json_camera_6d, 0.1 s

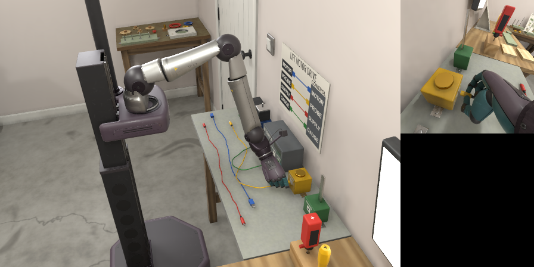R 338 203 1460, 47 69 55, 14 55 -82, 0, tips 17 35 106, 19 56 108, 6 45 62, -10 43 56, -22 42 51. Base. Camera 1044, -7 -82 -56
{"arm": {"position": [0.338, 0.203, 1.460], "rotation": [0.871, -0.463, -0.161, 0.141, 0.551, -0.822], "gripper": 0.000, "thumb": [0.017, 0.035, 0.106], "index": [0.019, 0.056, 0.108], "middle": [0.006, 0.045, 0.062], "ring": [-0.010, 0.043, 0.056], "little": [-0.022, 0.042, 0.051]}, "base": [0.000, 0.000, 0.000]}

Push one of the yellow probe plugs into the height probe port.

{"arm": {"position": [0.345, 0.201, 1.461], "rotation": [0.873, -0.457, -0.171, 0.128, 0.553, -0.823], "gripper": 0.000, "thumb": [0.021, 0.055, 0.094], "index": [0.023, 0.038, 0.095], "middle": [0.006, 0.045, 0.063], "ring": [-0.010, 0.043, 0.055], "little": [-0.021, 0.042, 0.051]}, "base": [0.000, 0.000, 0.000]}
